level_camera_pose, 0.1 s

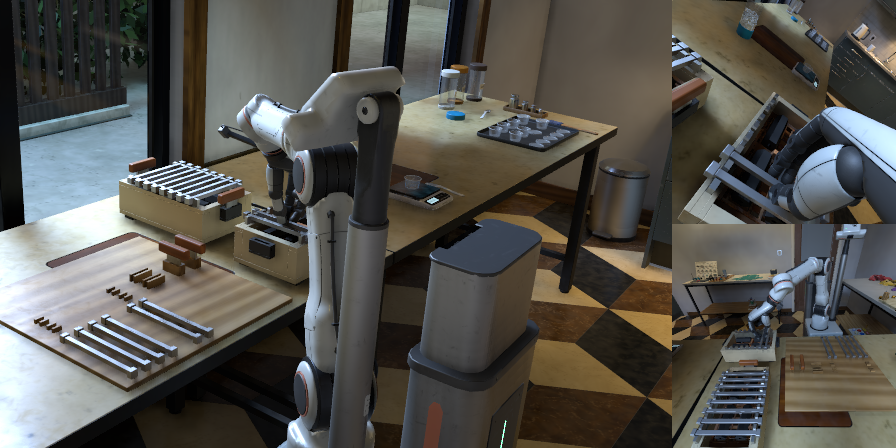R -54 742 1856, 0 100 -1, 57 1 82, 6, tips 21 52 177, 34 80 179, 10 80 178, -15 61 80, -31 59 72. Base. Camera 867, 3 38 93, 100 -8 0
R486686714500600499557501582006t500500500i500500500m500500500r500500500l500500500 B500500500

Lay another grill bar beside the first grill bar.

R487683714500600499557500582010t500498500i500503499m499503500l501499500
